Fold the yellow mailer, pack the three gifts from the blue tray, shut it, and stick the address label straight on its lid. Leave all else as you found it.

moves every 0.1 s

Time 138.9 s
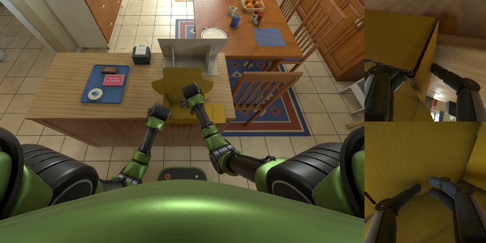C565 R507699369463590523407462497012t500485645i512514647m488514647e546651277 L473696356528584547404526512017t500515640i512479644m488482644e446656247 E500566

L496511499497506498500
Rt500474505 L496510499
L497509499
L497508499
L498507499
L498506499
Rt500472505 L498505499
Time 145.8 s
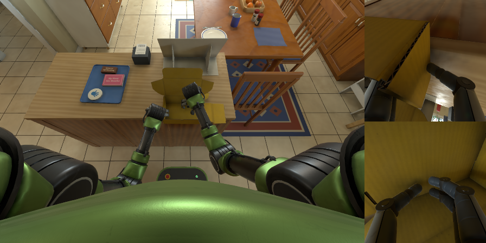C566 R507699368463590523407462497011t500486645i512514647m488514647e545651276 L471699354532584544405528515004t500510641i512488643m488488644e445656245 E500566

Li500511496
R501513497t500482505i500498500m500497500 Li500512496m500512496
R501499497t500498503i500495500m500495500 L501499500t500488495i500509497m500509497
R500482497t500502501m500495500 L501502500t500492497i500506498m500506498
R486471495498500507500t500504501i500495500m500494500 L501503500t500494498i500504498m500504498
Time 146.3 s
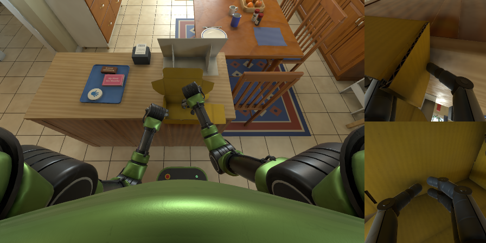C566 R507698366463590521407463498007t500486647i512511647m488510647e545651275 L471698354531584544405527515005t500509643i512487645m488487645e445655244 E500566

R468466494498499514500t500508499i500495500m500494500 Lt500497499i500502499m500503498
R455469494497498520500t500507499i500495500 Lt500498500i500502500m500503499
R450471496496498523500t500504498i500497499m500497499 Li500502500m500503499
R449473499496498523500t500506497i500495498m500495498
R448475500496498523500t500506497i500495498m500494497
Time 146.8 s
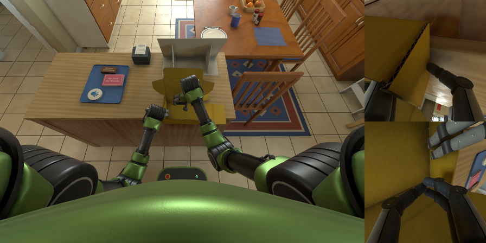C566 R489684365440578517421439499000t500494645i512505646m488504646e543650279 L471699354532584544405527516006t500510643i512486645m488486645e445655244 E500566

R446481499496498523500t500504499i500497499m500496499 Lt500498500
R445486496496498523500t500502500i500499500m500498499 Lm500503499
R459492496497498518500
R478496497m500498499 Lt500499500
R493499499
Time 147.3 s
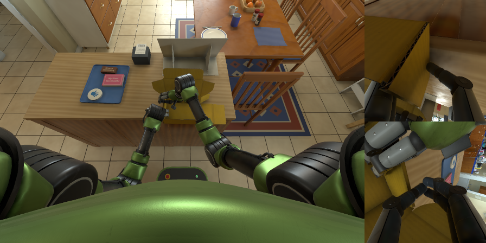C566 R469678364420559511441420501000t500495645i512505646m488504646e540648282 L471699354532584544405528516006t500510644i512486646m488486645e445655244 E500566

R499500499
hold
Lt500498500
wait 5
R501504500500501500500
R502509500500502500500
